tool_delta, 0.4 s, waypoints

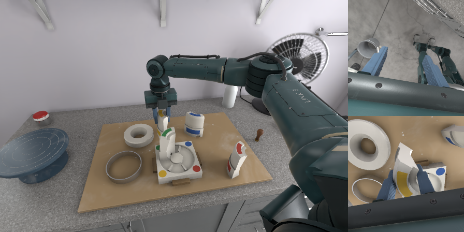R -47 382 494, 0 100 0, 97 0 23, 36. L -470 237 -13, 0 100 -1, 87 0 50, 69. Base. Camera 518, 0 59 80, 100 0 0

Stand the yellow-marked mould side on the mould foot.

R388395488500501449464 L500500500500500500500 B500500500
